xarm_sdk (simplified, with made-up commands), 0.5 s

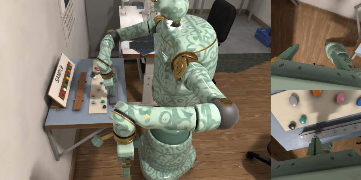R 384 20 908, -21 0 -98, -3 -100 1, 2. L 365 546 1056, 0 0 -100, 0 -100 0, 110. Base. Camera 400 966 1712, -11 -76 -64, -99 12 3
right.set_servo_cartesian([384.3, 19.6, 907.5, 179.4, 12.3, -2.1])
right.set_gripper_position(19)
left.set_servo_cartesian([364.6, 546.1, 1056.3, 180.0, 0.0, 0.0])
left.set_gripper_position(850)
base.move(0.0, 0.0, 0.0)

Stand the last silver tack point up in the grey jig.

right.set_servo_cartesian([384.5, 19.4, 887.6, 179.4, 12.1, -2.0])
right.set_gripper_position(3)
left.set_servo_cartesian([364.7, 546.2, 1056.2, 180.0, 0.0, 0.1])
